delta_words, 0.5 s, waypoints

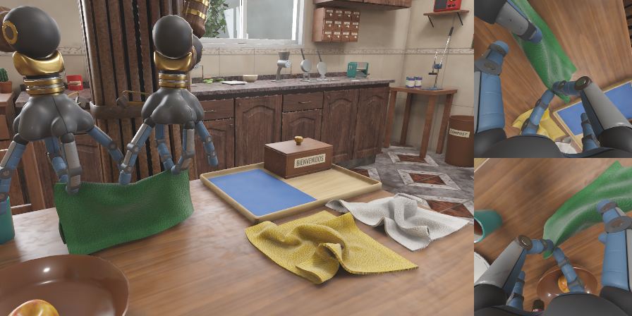R -330 248 597, 4 100 4, 69 0 -72, 3, tips 0 -13 176, 115 0 177, 0 10 174, -116 0 177. L -144 249 701, -5 100 -4, -69 -1 73, 3, tips 0 13 175, 116 0 177, 0 -9 173, -116 0 177. Base. Camera 389, 0 30 95, 100 0 0

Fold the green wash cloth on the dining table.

R right 16 up 20 near 27 tipaway 0 close 3t500506497i501500500m500491495r500500500 L right 19 up 20 near 27 tipaway 0 close 3t500496498i500500500m500505497r500500500 B500500500
